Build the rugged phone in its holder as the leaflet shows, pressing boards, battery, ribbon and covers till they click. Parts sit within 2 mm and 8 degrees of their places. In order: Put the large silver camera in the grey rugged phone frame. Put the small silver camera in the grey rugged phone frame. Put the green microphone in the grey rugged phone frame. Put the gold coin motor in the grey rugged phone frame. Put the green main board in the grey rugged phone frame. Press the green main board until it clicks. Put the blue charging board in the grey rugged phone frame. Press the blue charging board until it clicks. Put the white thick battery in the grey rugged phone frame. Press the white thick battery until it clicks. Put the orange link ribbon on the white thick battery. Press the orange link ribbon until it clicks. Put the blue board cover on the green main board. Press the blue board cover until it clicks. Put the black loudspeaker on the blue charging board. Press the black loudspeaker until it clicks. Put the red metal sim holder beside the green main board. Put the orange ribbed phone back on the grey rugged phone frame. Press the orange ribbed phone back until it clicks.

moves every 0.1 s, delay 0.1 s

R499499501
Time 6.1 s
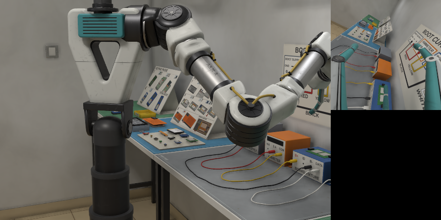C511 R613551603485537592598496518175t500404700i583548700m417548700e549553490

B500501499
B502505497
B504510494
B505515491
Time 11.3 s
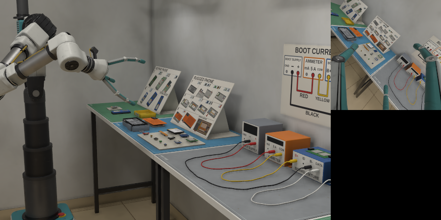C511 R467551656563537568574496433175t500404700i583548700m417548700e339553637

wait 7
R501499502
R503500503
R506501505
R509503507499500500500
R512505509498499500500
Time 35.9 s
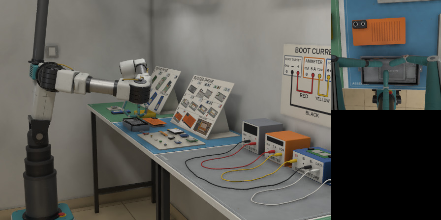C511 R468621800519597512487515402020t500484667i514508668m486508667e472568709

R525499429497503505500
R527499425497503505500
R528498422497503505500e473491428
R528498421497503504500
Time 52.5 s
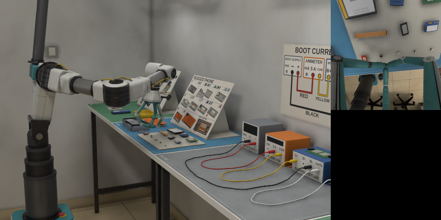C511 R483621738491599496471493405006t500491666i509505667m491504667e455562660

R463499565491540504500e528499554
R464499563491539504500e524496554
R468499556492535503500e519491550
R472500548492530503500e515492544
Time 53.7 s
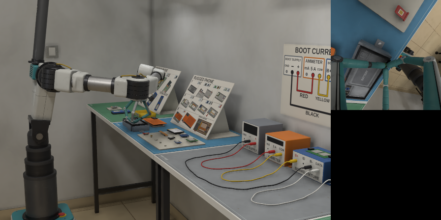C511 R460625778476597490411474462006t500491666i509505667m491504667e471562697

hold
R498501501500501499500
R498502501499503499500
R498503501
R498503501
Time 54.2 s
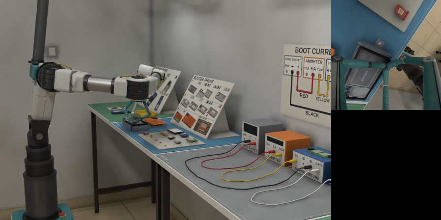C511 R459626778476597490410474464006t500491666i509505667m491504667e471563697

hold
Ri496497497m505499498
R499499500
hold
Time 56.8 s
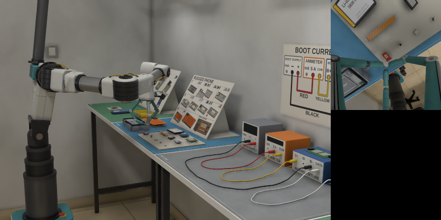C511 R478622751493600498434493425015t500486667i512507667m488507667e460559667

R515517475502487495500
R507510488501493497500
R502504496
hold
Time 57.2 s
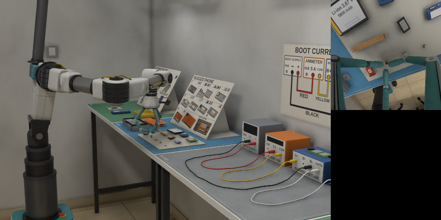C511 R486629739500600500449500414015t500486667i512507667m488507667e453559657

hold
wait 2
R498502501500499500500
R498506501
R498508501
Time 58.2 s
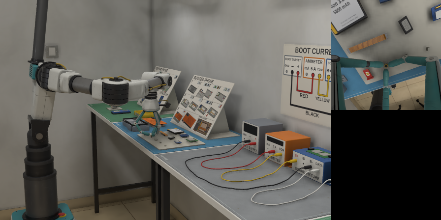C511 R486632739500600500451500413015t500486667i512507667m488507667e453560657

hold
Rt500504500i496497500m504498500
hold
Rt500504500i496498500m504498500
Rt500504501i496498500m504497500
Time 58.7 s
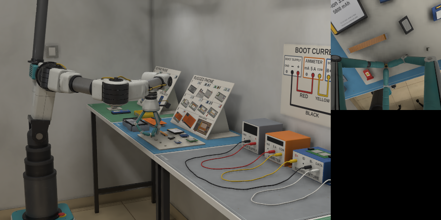C511 R486632739500600500451500413008t500490667i509505667m491506667e453560657

Rt500504500i496498500m504497500
Rt500499500i499500500m500499500
Rt500501499i497498498m503499498
Rt500503498i495497496m505498496
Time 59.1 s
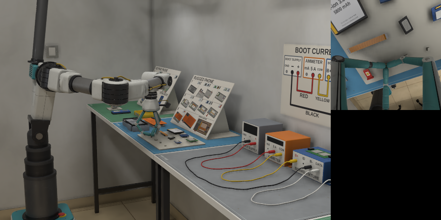C511 R486632739500600500451501413004t500493667i508504668m492504668e453560657

R498498500t500503498
R498495500499500500500
R498490500
R499486501
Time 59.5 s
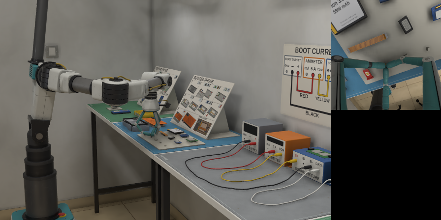C511 R486632739500600500451500413004t500492667i507504667m493504667e453560657

R499485501
R499485501
R499489500
R499493500
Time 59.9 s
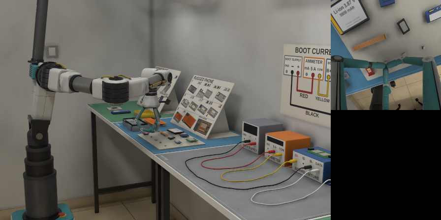C511 R486627739500600500451500413004t500492667i507504667m493504667e453559657

hold
hold
hold
R497493507499498499500
R495487515499494498500
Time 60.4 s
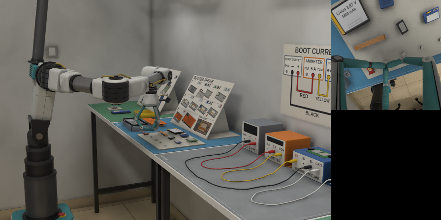C511 R486626739500600500451500413004t500492667i507504667m493504667e453559657

R491485531498488495500
R487488544497482493500
R484492558496476491500e528495546
R482496565495473491500
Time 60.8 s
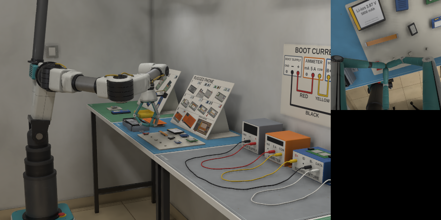C511 R484622748505600498463500407004t500492667i507504667m493504667e458558664

R481498568494472490500
R481499566494474490500
R483503556494478492500
R487507544495483494500
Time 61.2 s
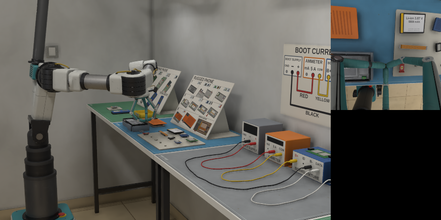C511 R479621772518598495496495400004t500492667i507504667m493504667e469556688

R492511527497489496500
R495512513499494498500
R497508504
Ri495498497m504498498
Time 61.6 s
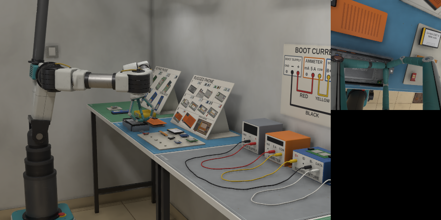C511 R476625784525597493512490401004t500492667i507504667m493504667e472557701

hold
hold
R499501500
R499502500
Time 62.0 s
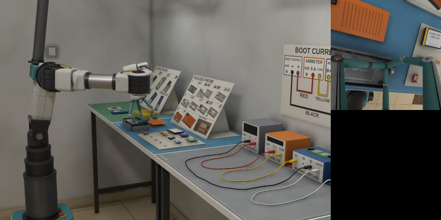C511 R476626784525597494512490401004t500492667i507504667m493504667e472557701

R499503500
R499502500
R499501501
hold
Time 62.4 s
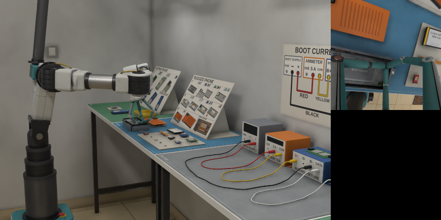C511 R476627784525597494512490401004t500492667i507504667m493504667e472558701

hold
R499499500
Ri496499498m503498498
Rt500501499i499500499m501499499
Rt500499500i501500500m499500500
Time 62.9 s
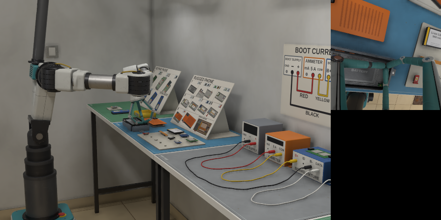C511 R476627784525597494512490401004t500492667i507504667m492504667e472558701

Rt500498500i502500500m499501500
Rt500497500i502501500m498502500
Ri503502500m497502500
Ri502501500
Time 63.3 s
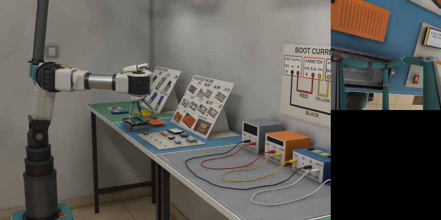C511 R476627784525597494512490401007t500490666i508504667m492504667e472558701

hold
hold
hold
R499492500t500494500i505503500m494505500
R500485499t500488501i510506500m487509500
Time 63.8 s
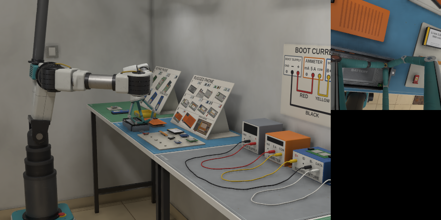C511 R476627784525597493512490401011t500489666i510506667m489505667e472558701

R505481494500499500500t500486501i512507500m487508500
R510483489500498501500i508505500m493504500
R517489480500497502500
R524494472500497503500
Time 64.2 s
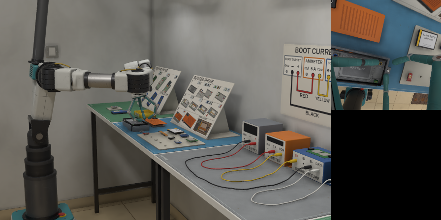C511 R479621781524597494514490401040t500474667i522513667m476514667e472556698

R533498463500496504500
R540499455500495506500e485499453
R547499449500493506500e483498453
R550498445500493506500
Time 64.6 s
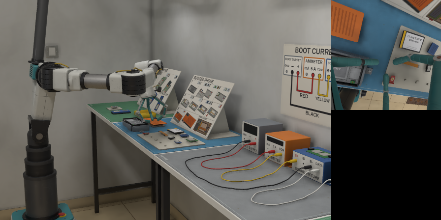C511 R491621767518598495520492402041t500474667i523513667m477514667e468555685

R551498443501493506500
R552498443501493506500
R551498443501493506500
R550499444501493506500
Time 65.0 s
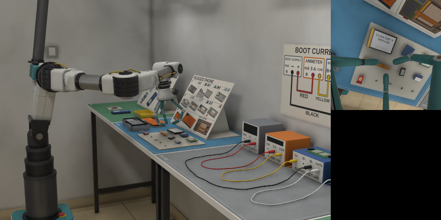C511 R509621746510599498529495404041t500474667i523513667m477514667e462555670

R546500448501493505500
R542502453500494505500
R534509462500495503500
R527516470500496502500
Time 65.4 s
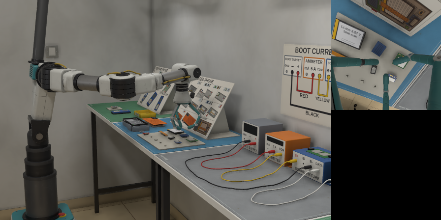C511 R526622728502600500537499407041t500474667i523513667m477514667e459556666

R518519479500497501500
R511517487500498501500
R505510494
hold
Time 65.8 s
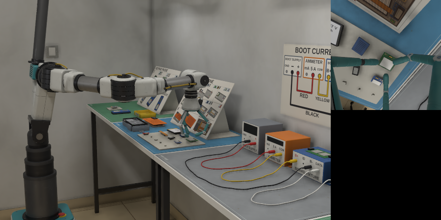C511 R532629720500600500540500408041t500474667i523513667m477514667e460558667

hold
hold
R497503501
R497506501
R497508500
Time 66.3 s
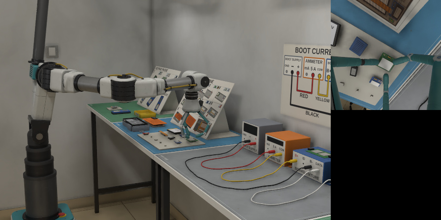C511 R533629720500600500540500408041t500474667i523513667m477514667e460558667

R498506500
hold
hold
hold
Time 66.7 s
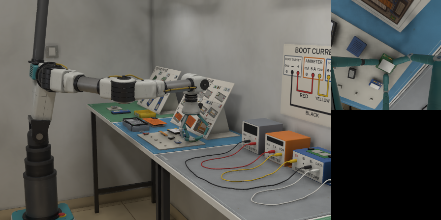C511 R532632720500600500540500408041t500474667i523513667m477514667e460560667

Rt500503500i498499500m502499500
Rt500505500i496498500m504498500
Rt500505500i496498500m504498500
Rt500505500i496498500m504497500
Rt500505500i496498500m504497500
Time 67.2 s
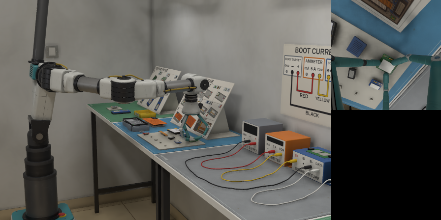C511 R532632720500600500540500408032t500479667i519511667m480512667e460560667

Rt500501500i499500500m500499500
Rt500501498i497498498m503499498
Rt500502498i495497497m505498497
hold
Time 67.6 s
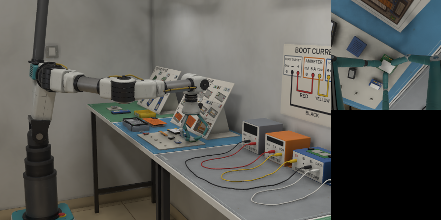C511 R532632720500600500540500408028t500482666i519510667m481510667e460560667

R499496501
R499492501
R499487501i495499498
R498484500
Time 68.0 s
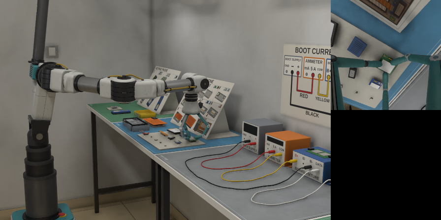C511 R532631720500600500540500408027t500483666i519509667m481510667e460559667

R498484500
R498487500e502493502
R499491501
hold
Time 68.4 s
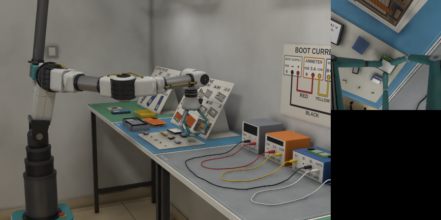C511 R532626720500600500540500408027t500483666i519509667m481510667e460557667

hold
hold
R496492504500501500500
R493486507500503500500
R486484514500507500500
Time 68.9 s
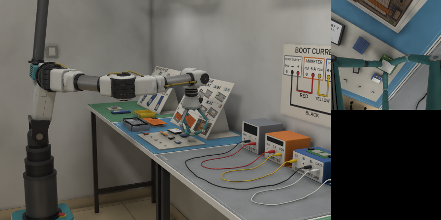C511 R532625720500600500540500408027t500483666i519509667m481510667e460556667

R480487521500510500500
R473492530501515500500
R466496538501519501500
R458498547502523501500
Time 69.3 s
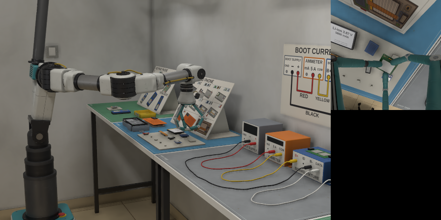C511 R526621727500600500529500404027t500483666i519509667m481510667e460555667

R452498554502527502500
R446498560502530502500
R443498564502532503500
R441499567502533503500e513502527
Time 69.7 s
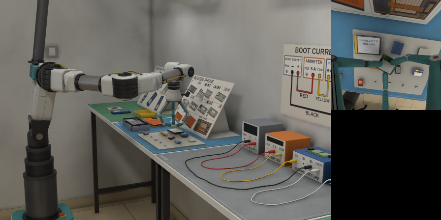C511 R510621746500600503497503400027t500483666i519509667m481510667e462556670

R440499567501534503500
R440499566501534503500
R440499566501534503500
R441499566502534503500
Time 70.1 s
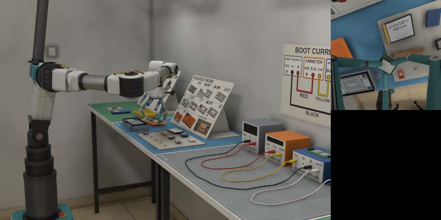C511 R489621770498600504457503410027t500483666i519509667m481510667e467557682

R442499564502533504500
R447499559502531504500
R452499553501527504500e507501547
R460498545501523503500
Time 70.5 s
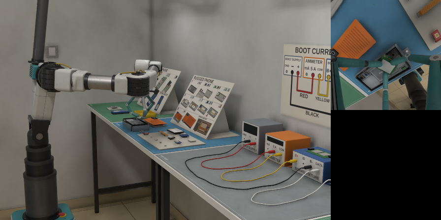C511 R469621794497600507424502435027t500483666i519509667m481510667e472559700

R466499537501519502500
R474503528501515502500
R481508520501511501500
R488511512
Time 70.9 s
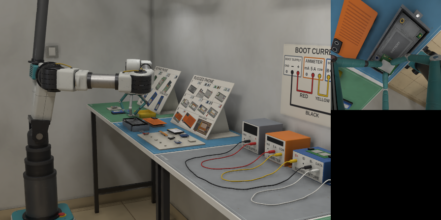C511 R456621808496600509410500456027t500483666i519509667m481510667e473559715

R493511506500503501500
R497508502
hold
hold
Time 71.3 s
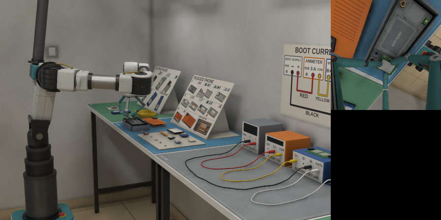C511 R453625811495599509408499461027t500483666i519509667m481510667e473561718

hold
R499500501500500499500
R500502501
R500503501
R499503501
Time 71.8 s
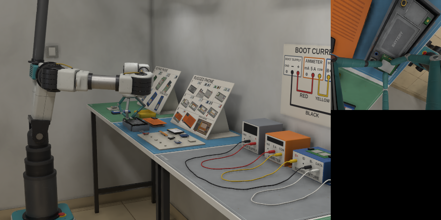C511 R453626811496599509408500461027t500483666i519509667m481510667e473561718

hold
hold
hold
Ri496499499m504499499
Ri499500500m501500500
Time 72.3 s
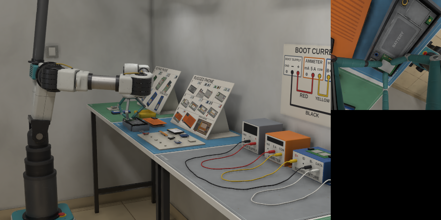C511 R453627812496599509408500461027t500483666i519509667m481510667e473562718

Rt500499500i501500500m499500500
Rt500498500i501501500m499501500
Rt500497500i502501500m498501500
Rt500495501i502502500m498502500
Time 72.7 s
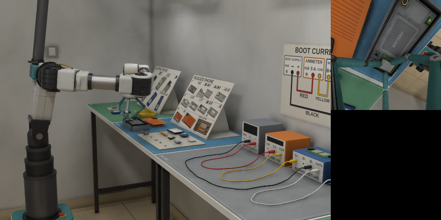C511 R453627812496599509408500461028t500482666i519509667m480510667e473562718

Rt500495501m499501500
Rt500496501i501502500m500501500
Rt500498501
R499496500i500501500
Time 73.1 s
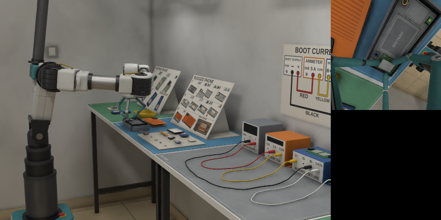C511 R453627812496599509408500461035t500476667i521511668m479512667e473562718

R499493500
R499490500
R499489501
R499492501
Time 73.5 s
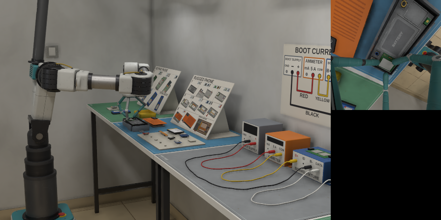C511 R454625811496599509408500461036t500476667i521512668m479512667e473561718

hold
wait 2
R499499500500500499500t500505500i496498500m504498500
hold
R499499500499500499500t500505500i496498500m504498500
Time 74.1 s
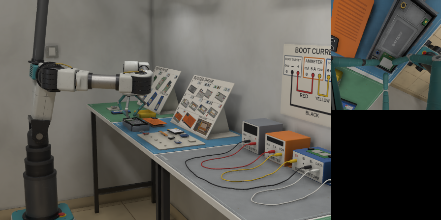C511 R454624812496599509408500461034t500477667i521512667m480511667e473560718

R498499500498500499500t500505500i496498500m504498500
R498500500497500499500t500505500i496498500m504498500
R498500500496500498500t500505500i496498500m504498500
R498501499496500498500t500505500i496497500m504498500
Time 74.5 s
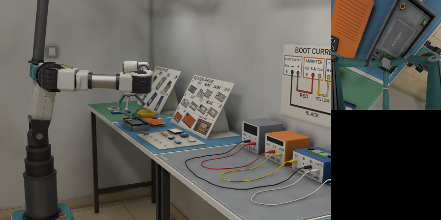C511 R454624811497600508408500461021t500484667i515509667m485508667e473559719

R498501499496500498500t500505500i496497500m504498500
R498502499497500498500t500505500i496497500m504498500
R499502500497500498500t500505500i496498500m504498500
R499503500t500505500i496498500m504498500
